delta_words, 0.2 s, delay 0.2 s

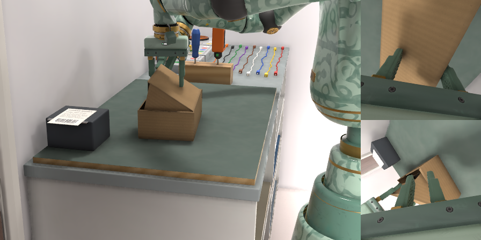R -50 345 1529, -35 68 -64, 43 73 54, 24. L -33 344 1372, 2 100 0, -100 2 8, 65. Base. Camera 478, 0 31 95, 100 -1 0

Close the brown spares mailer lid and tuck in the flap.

R right 15 up 14 away 13 tipaway 11 cw 25 tipright 19 L left 11 down 18 tipaway 0 open 35 B500500500
